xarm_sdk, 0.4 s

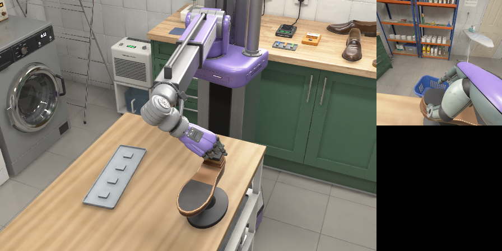R 651 383 1063, -56 6 -83, 7 100 2, 29, tips 16 14 122, 16 83 123, 7 33 74, -8 28 67, -17 31 59. Base. Camera 1556 879 1844, -69 -45 -56, -54 84 -1
arm.set_servo_cartesian([651.5, 383.2, 1063.4, 178.6, -34.0, 176.9])
arm.set_gripper_position(262)
arm.move_thumb(16.0, 14.0, 121.9)
arm.move_index(15.6, 82.7, 123.1)
arm.move_middle(6.6, 32.7, 73.6)
arm.move_ring(-7.8, 28.3, 67.0)
arm.move_little(-17.4, 30.5, 59.4)
base.move(0.0, 0.0, 0.0)

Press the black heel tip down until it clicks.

arm.set_servo_cartesian([647.4, 411.3, 1064.3, 179.6, -27.2, 176.3])
arm.set_gripper_position(292)
arm.move_thumb(15.4, 11.6, 121.8)
arm.move_index(15.1, 82.6, 122.9)
arm.move_middle(6.6, 35.8, 85.4)
arm.move_ring(-8.6, 30.8, 76.0)
arm.move_little(-17.3, 31.6, 66.7)
base.move(0.1, 0.0, 0.0)
